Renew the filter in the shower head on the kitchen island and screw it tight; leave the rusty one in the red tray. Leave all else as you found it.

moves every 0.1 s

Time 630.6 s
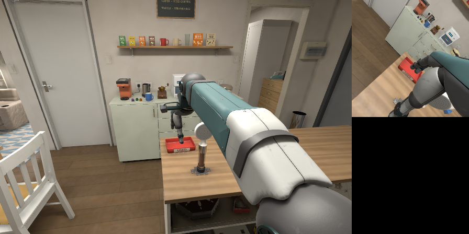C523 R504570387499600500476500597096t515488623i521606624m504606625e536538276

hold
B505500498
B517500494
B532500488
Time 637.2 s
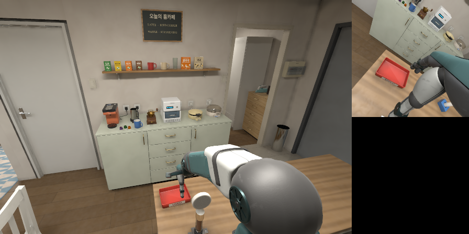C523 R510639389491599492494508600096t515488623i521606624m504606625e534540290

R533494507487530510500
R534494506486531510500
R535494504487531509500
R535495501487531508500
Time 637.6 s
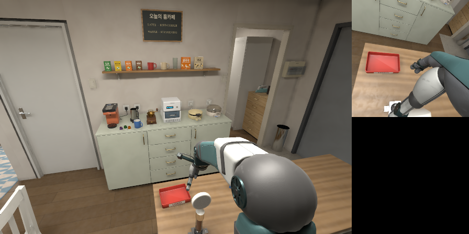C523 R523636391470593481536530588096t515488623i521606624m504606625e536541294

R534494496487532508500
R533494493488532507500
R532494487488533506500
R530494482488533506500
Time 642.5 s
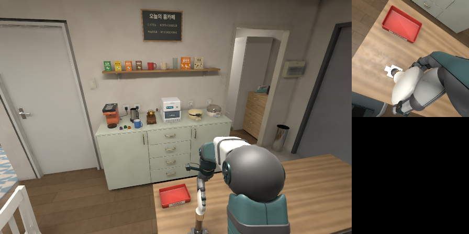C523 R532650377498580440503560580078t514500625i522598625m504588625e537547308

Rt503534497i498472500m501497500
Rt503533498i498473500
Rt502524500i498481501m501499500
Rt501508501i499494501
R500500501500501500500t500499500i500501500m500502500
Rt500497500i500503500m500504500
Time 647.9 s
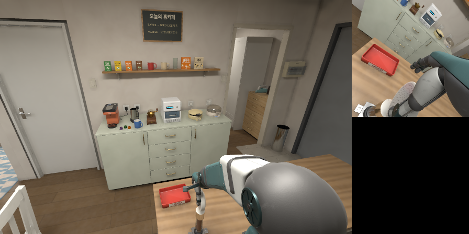C523 R529646384500600501495499600096t519493623i521606624m504607625e537539286

R531500505499508500500t498499500
R528500516500506500500t497500500
R521500524500504500500t496501500
R509500529t496502500
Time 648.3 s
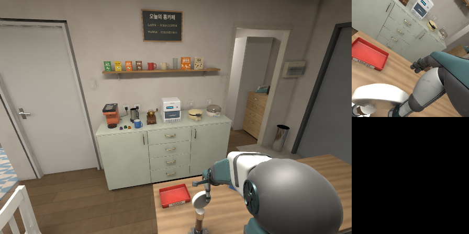C523 R540646389500600500505500600096t517491623i521606624m504607625e539540291

R497500530500499500500
R485499526501496500500
R477499518501494500500
R471500508500493500500
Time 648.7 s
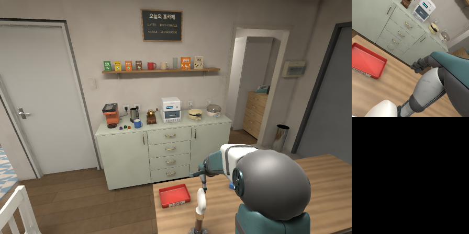C523 R536646399500600500501500600096t513493622i521606624m504607625e538543299

R469500499500493500500t502500500
R471500489500494500500
R477499481500495500500t503499500
R486499476500497500500t504499500
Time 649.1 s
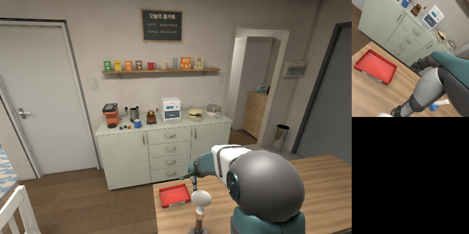C523 R523646396501600500490500600096t514494623i521606624m504607625e535542296

R494500474
R503500476
R509500480500502500500
R514500485500503500500
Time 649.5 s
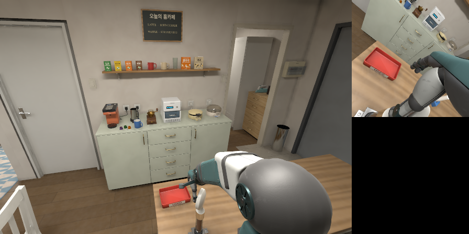C523 R523646386500600500490500600096t518494623i521606624m504607625e536540288

R517500489500504500500
R518500493500505500500t499499500
R516500494500504500500t498499500
R510500488
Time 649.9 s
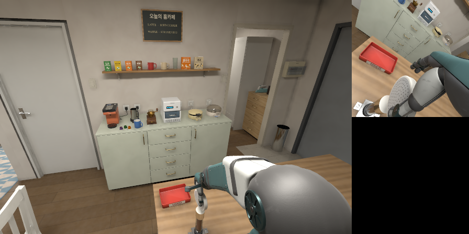C523 R530646382500600501497499600096t518493623i521606624m504607625e537539284

R504500484498499499500t497500500
R500500487492494496500t498498500
R497502495485488493500t499496500
R495504501478482490500t499496500
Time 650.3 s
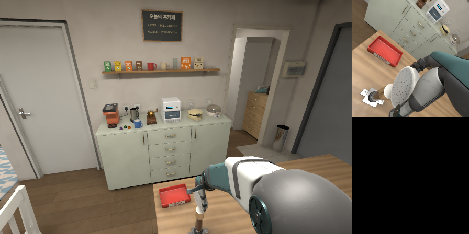C523 R531646377506599490488511599096t515491623i521606624m504607625e537539284

R495505503474477489500t500497500
R494504502473475491500
R495503500474476493500
R497503499479481496500
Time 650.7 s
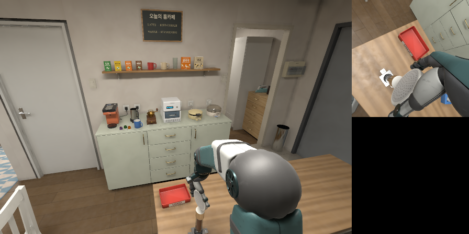C523 R530648376529587459460550577096t515487623i521606624m504607625e535544301

R498502499486487498500
R499501499493494499500
R500500499
hold
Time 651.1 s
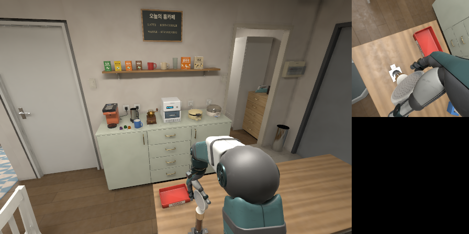C523 R529648376536580452453560564096t515487623i521606624m504607625e534546307

hold
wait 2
R500501500500503500500t500511501i500492501m500493500
R500501500500505500500i500491501m500487500
R500501500500504500500t500509501i500492501
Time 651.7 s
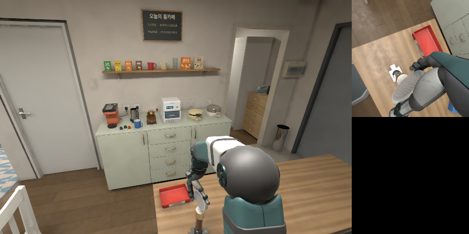C523 R529648376534580451455560566094t516493624i521601625m504603625e535546307

Rt500505500i500494500m500494500
Rt500510501i500494501m500497500
Rt500521501i499489502m500494501
Rt501525501i499487502m500491501
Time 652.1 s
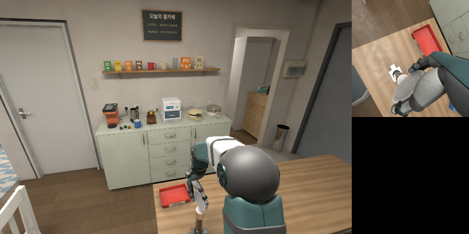C523 R529648376533580450456560567080t516500624i521593626m504598625e535546307

R500500501500499500500t500519501i499492501m500491501
R500501500500492500500t500519499i500494499m500488500
R499501499500483500500t500525498i500494499m500484499
R499501498500472500500t499527498i500492499
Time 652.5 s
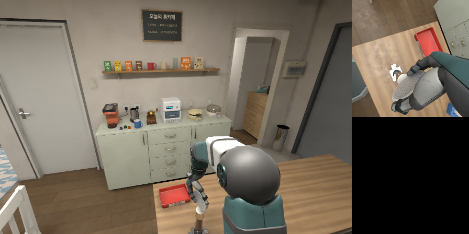C523 R530648375539580454448560561071t517504625i521580626m503599625e534546307

R500501497500462500500t498521499i500498500m501488500
R500501496500456500500t496513500i500505500m502491500
R501501496500454500500t496509500i500510500m502492500
R502500497500454500500t495505500i500511500m502494500
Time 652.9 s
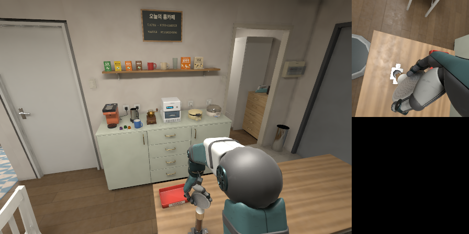C523 R531648375558580485423560521073t517503625i521582626m504599625e533545304

R503500497500454500500t496504500i500508499
R503500497500455500500t497503500i500506499m500495500
R503499498500458500500t497504500m500493500
R503499499500466500500m500495500
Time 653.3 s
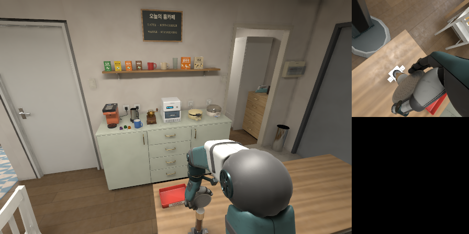C523 R532648375555580524426560469079t515501624i521591626m504599625e534543299

R502499499499476500500t499504500
R501496499499487500500
R501493500500496500500m500495501
Rt501503501i500501501m500496501
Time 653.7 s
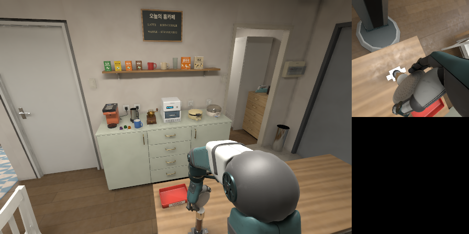C523 R533646375549580536436560453079t514501624i521592625m505599625e534542297

R500498500i500502500
Ri500501500m500495500
Rt500508500i500497500m500492500
R500498499t500520500i500489501m500488500
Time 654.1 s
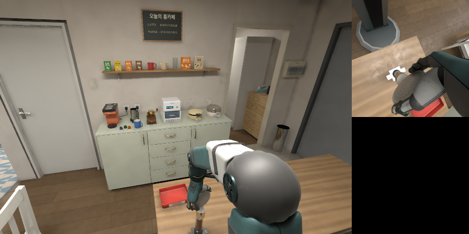C523 R533646375549580536435560453080t515501625i521593626m504599625e534542297

R500490500t501532497i500481500m500484499
R500480500t501529498i500485500
R502472501500503500500t500520499i500494500m500485500
R505472504500508500500t499511500i500505500m501486501
